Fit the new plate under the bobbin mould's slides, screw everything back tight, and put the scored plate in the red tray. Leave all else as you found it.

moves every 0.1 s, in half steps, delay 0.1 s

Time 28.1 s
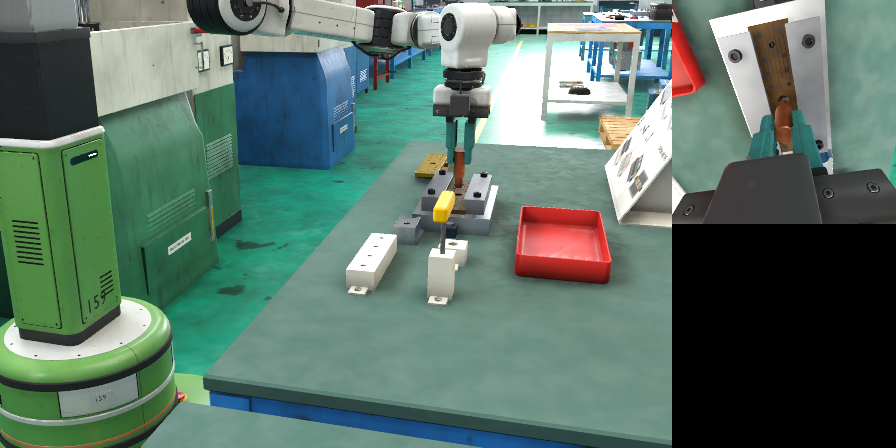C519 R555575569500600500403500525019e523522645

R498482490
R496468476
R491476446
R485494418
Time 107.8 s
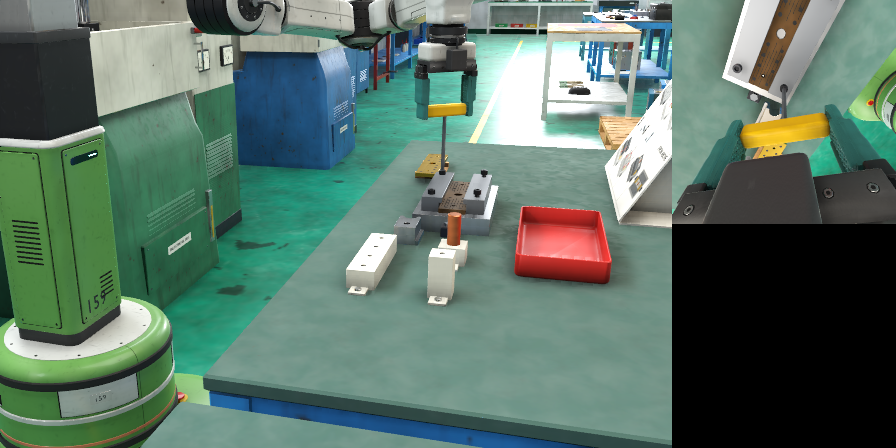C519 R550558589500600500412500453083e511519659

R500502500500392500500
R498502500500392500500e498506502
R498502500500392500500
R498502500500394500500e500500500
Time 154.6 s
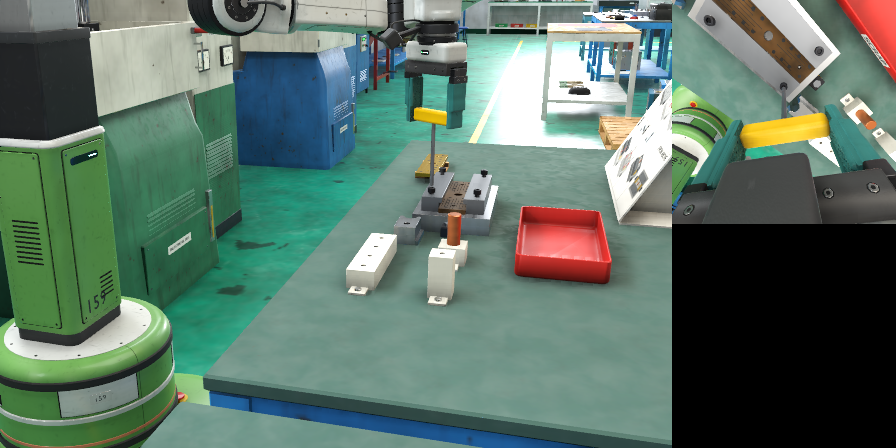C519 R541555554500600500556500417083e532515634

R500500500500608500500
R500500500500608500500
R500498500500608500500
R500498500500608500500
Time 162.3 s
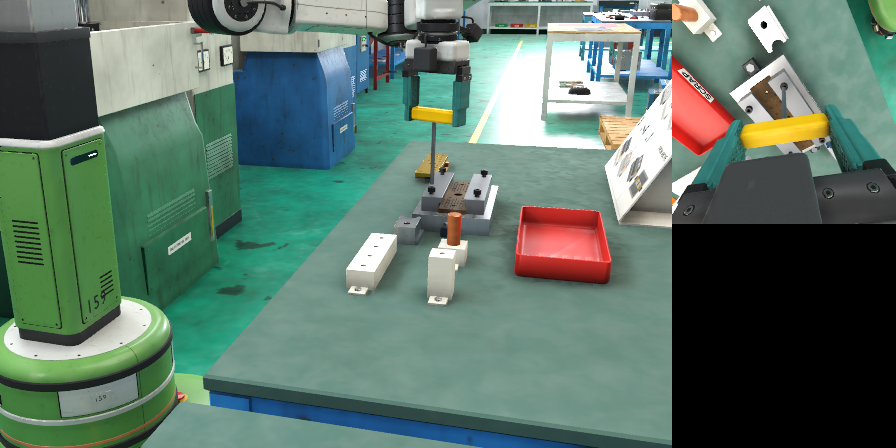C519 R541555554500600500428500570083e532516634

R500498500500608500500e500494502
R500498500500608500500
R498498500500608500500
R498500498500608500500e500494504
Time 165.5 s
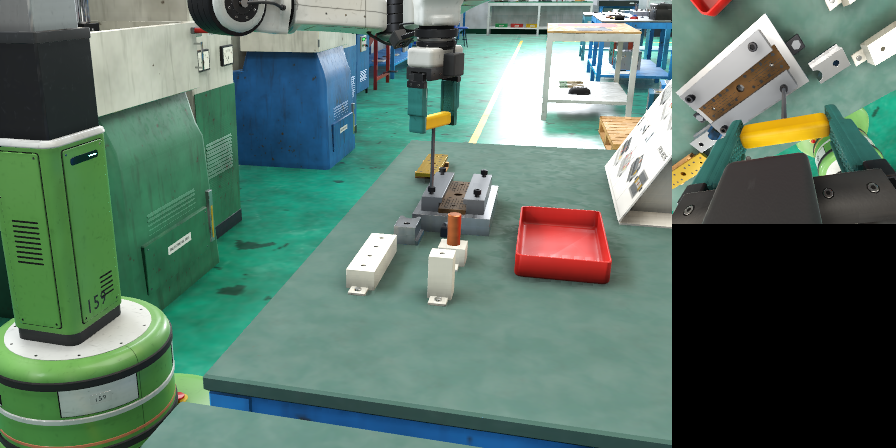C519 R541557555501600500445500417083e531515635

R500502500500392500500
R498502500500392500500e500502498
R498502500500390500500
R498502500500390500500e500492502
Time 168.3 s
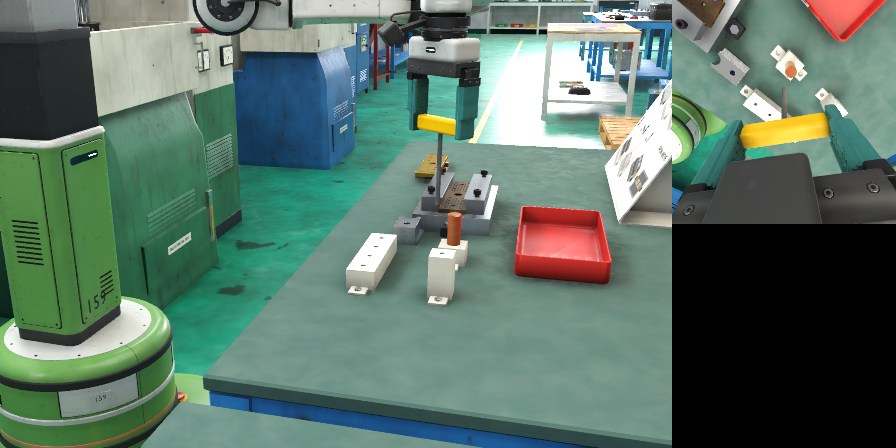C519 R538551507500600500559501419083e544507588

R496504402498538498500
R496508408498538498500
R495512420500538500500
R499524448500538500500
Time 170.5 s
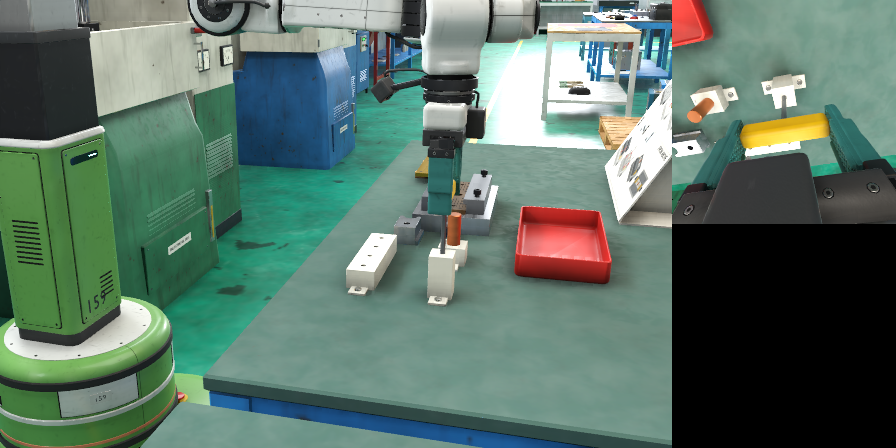C519 R537567478500600500475500403083e540512561

hold
hold
R500498500500500500514
hold
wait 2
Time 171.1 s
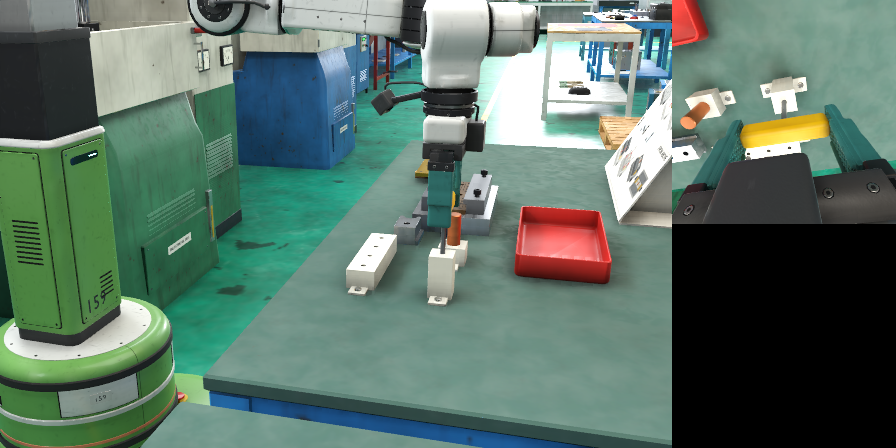C519 R537571478500600500475500403083e540513561

hold
hold
hold
hold
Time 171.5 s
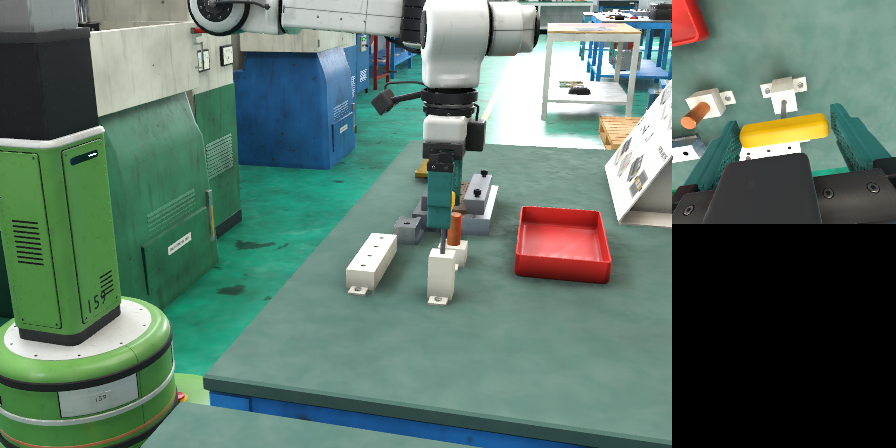C519 R537571478500600500475500403094e540513561

hold
R498476500500508500500
R498452502500518500500
R500432506500526500500
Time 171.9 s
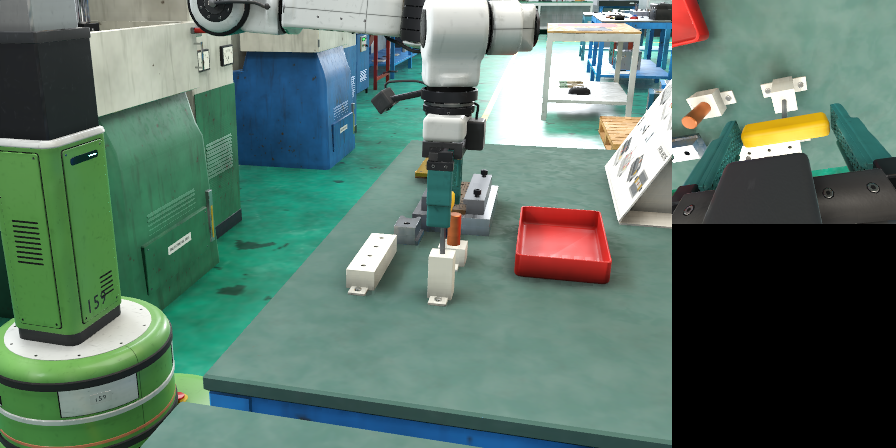C519 R537571478500600500475500403094e540512561

R502426514500532500500
R504432526500536500500
R503448542500538500460e509466538
R505472560500538500460
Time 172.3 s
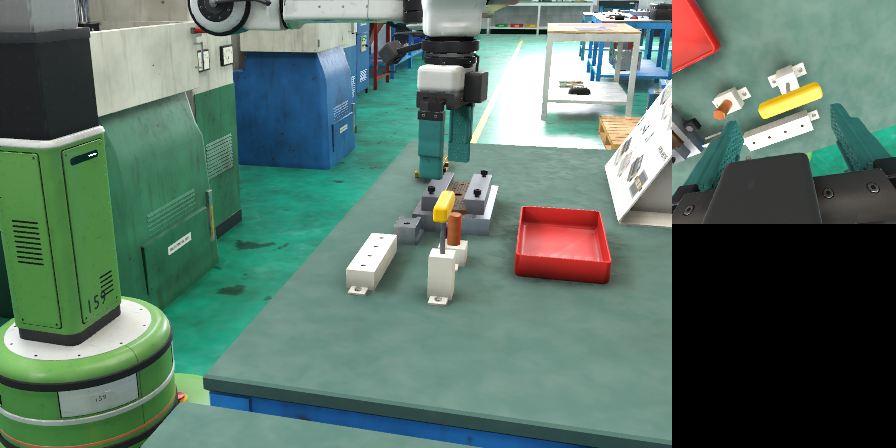C519 R537556480500600500455500411094e541505563

R507492576500538500460
R509512590500538500500
R508522598502538500460e508518598
R508526602502538500465e504514600
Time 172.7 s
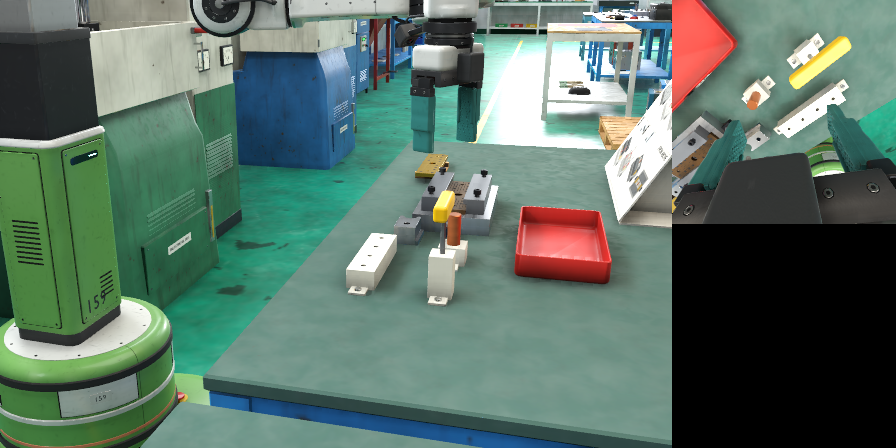C519 R538552494500600499431500427087e544504579

R508528602502538502500e496514602
R508528602502538502500
R508528602500538500500
R510526602500536500500
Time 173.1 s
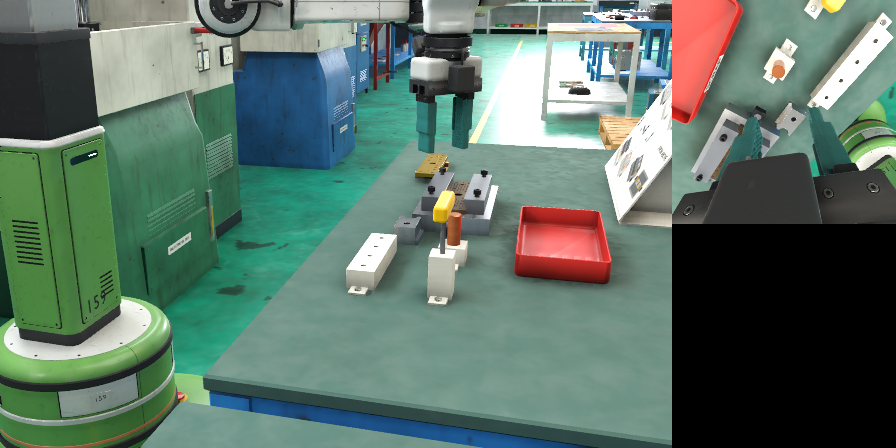C519 R541558519500600500412500453048e543508601

R508528602502536500500e470516602
R508528602502538500500e464510597
R508528602500538500500e456520595
R510528602500538502500e448534595
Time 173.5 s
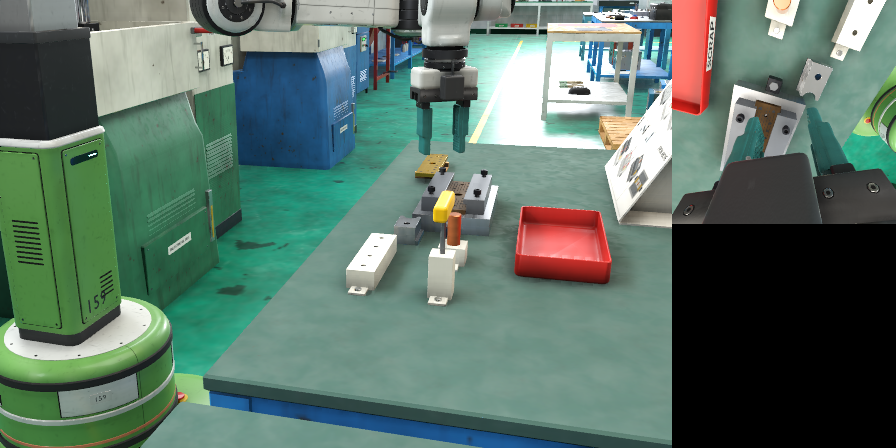C519 R543565541500600500402500480048e537512624

R510528602502538500500
R508530598502538500500
R507532586500536500500
R503536558500530500500
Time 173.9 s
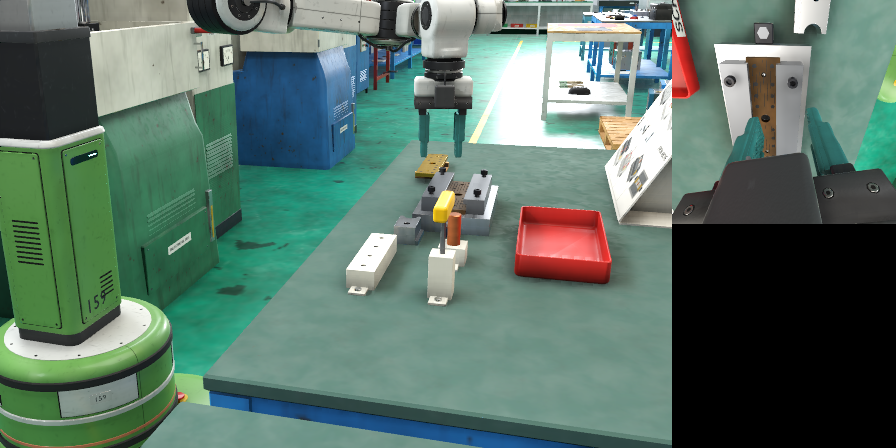C519 R545571563500600500400500508048e526518643

R502540528502522500500
R502526508502512500500
hold
hold
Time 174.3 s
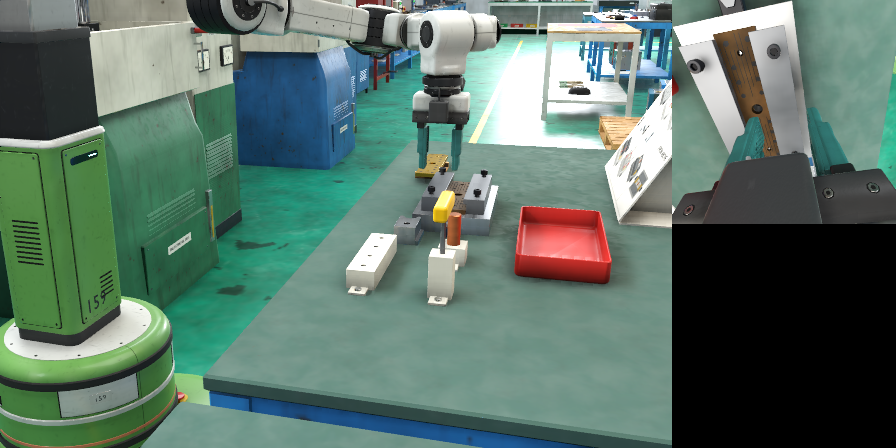C519 R546578571500600500403500525048e520522649

hold
R500516500
R500532500e496514504
R500536500e496514504
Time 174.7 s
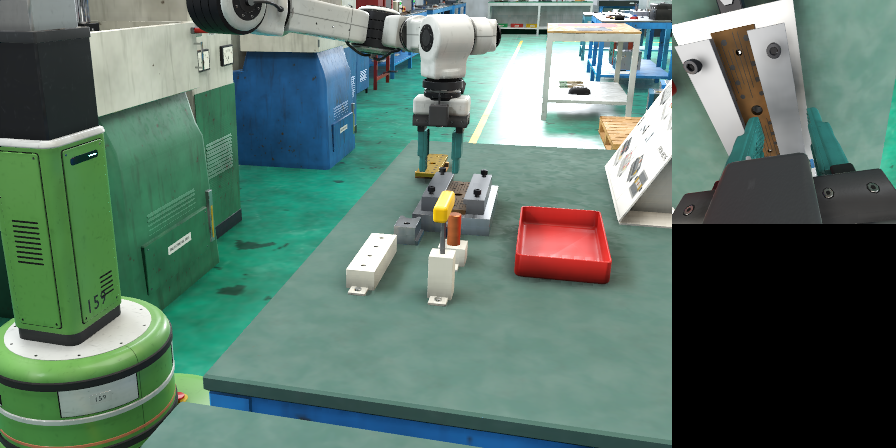C519 R546581571500600500403500525048e520522649

R500532500
R500530500
R500528500
R500516500
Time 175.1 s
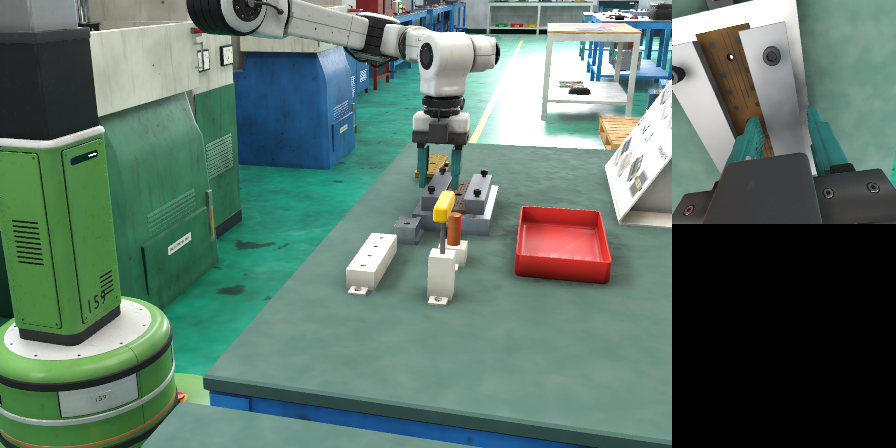C519 R546588571500600500403500525048e519526649

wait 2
R498500500500500500460
R500500500500500500460
R500500500500500500460
R500498500
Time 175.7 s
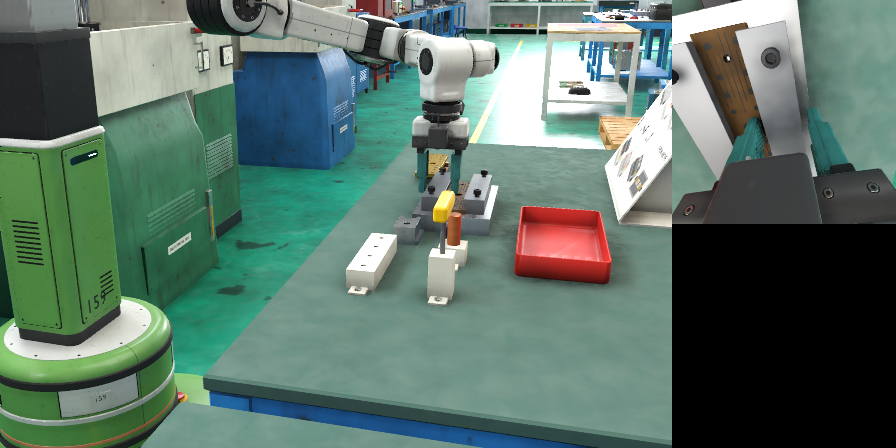C519 R546589571500600500403500525048e519527649

hold
R500498500500500500460
hold
hold
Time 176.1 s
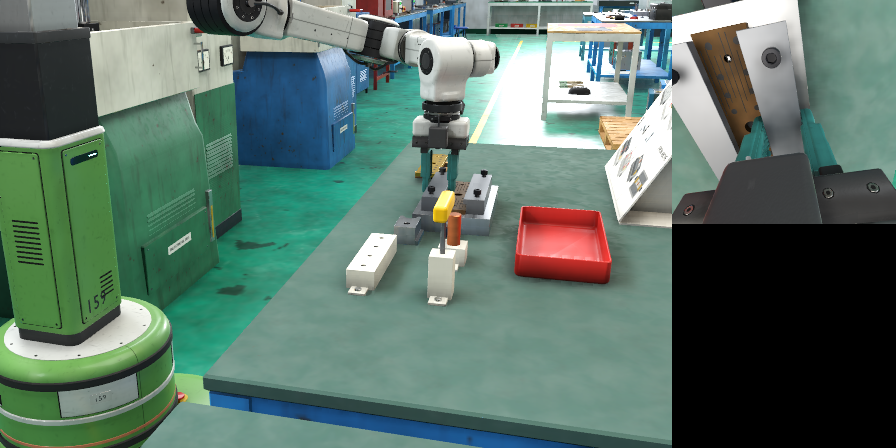C519 R546589571500600500403500525035e519527649

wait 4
R500492500
R500484500
R500476500
R498468500
R500466500
R500460500
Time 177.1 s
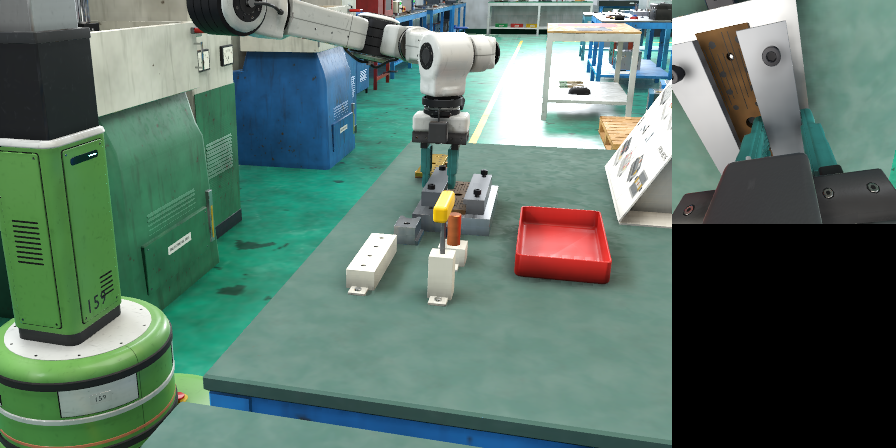C519 R546586571500600500403500525035e519526649

R500470500
hold
R500492500
hold
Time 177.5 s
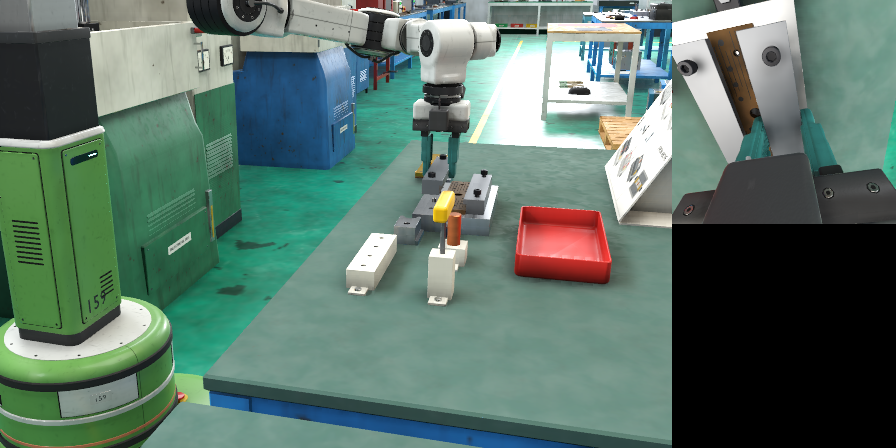C519 R546582571500600500403500525035e519523649

R496494500
R482500504
R462506509
R442514513e474510526
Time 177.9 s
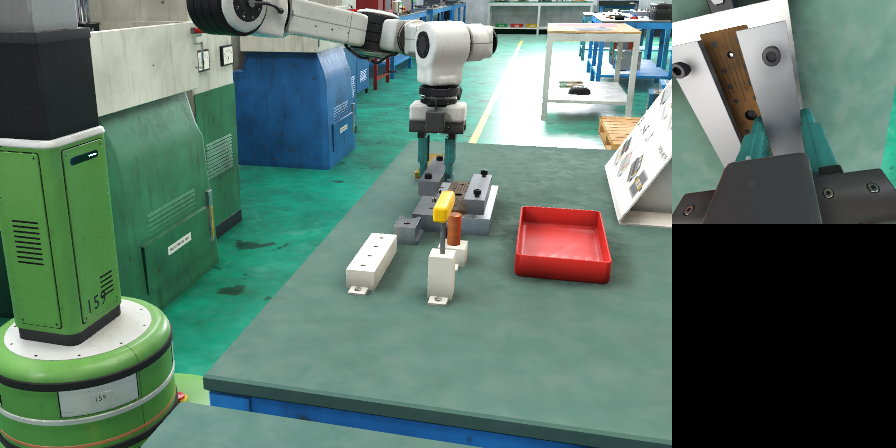C519 R544583572500600500403500525035e519524650

R430522517e468514527
R432528517e466522525
R442532513e470522521
R464530507e480518512
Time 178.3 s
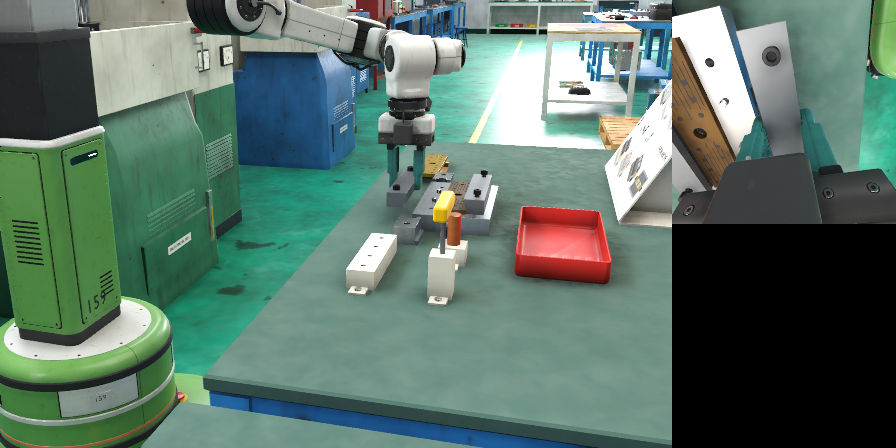C519 R530590576500600500403500525035e512528655

R484526504e490514504
R496518502e496510500
R498510500e498506500
R500500500e500500500
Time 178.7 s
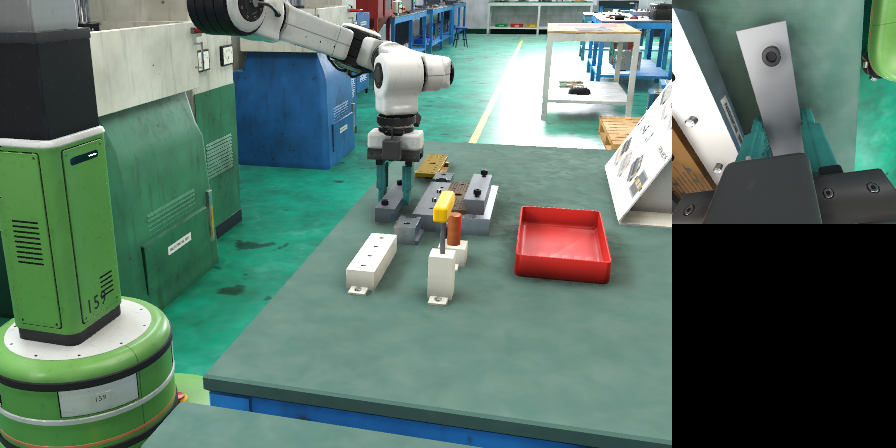C519 R527596576500600500403500525035e509532657

R500496500e500498500
Re500498502
hold
R500500500500500500514
R500500500500500500513
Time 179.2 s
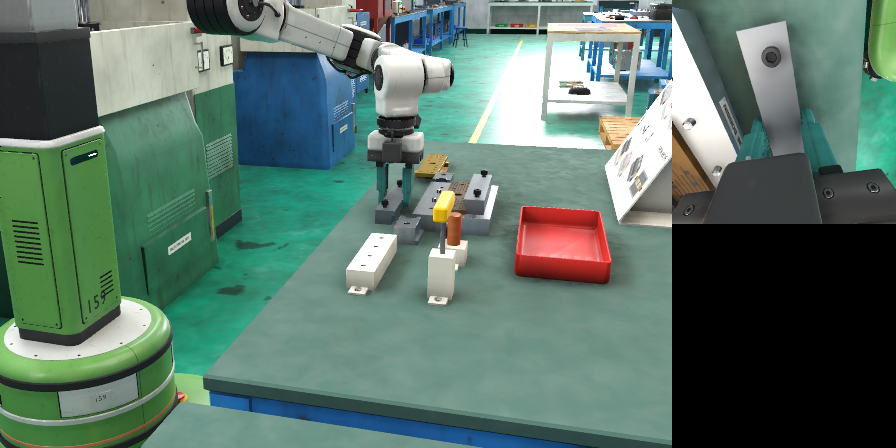C519 R527597576500600500403500525035e509533657

hold
hold
hold
hold
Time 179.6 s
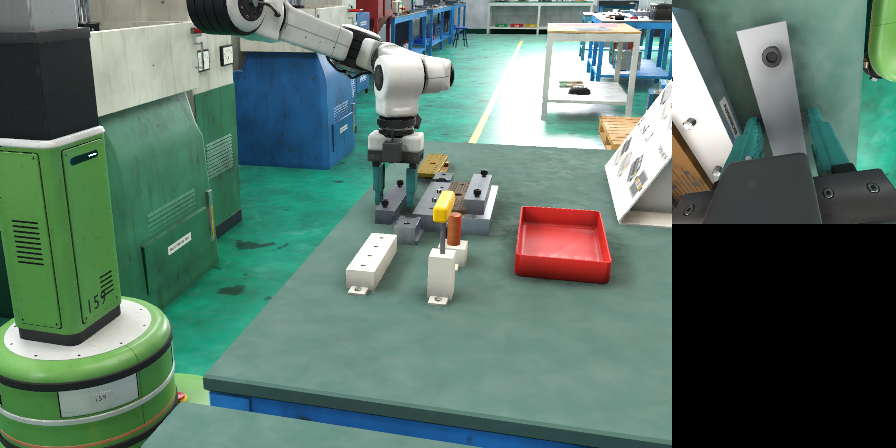C519 R527597576500600500403500525049e509533657

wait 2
R500478500
R502452500
R514428496
R530418493e528446492
